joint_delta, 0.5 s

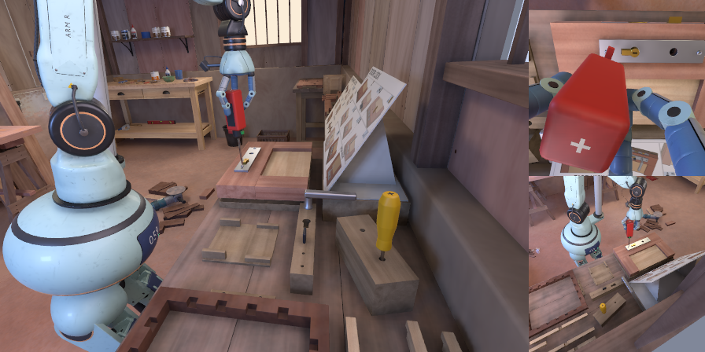R joints -28 -2 115 -4 60 -16, 322 167 256, -1 0 -100, 71 71 0, 26, tips 0 -47 146, 10 3 147, 1 5 143. Torso joints 273. Base. Camera 333 -657 417, 5 91 -42, 100 -8 -6

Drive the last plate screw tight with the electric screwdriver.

R501503510499486501509t500533491i462481466m524481473
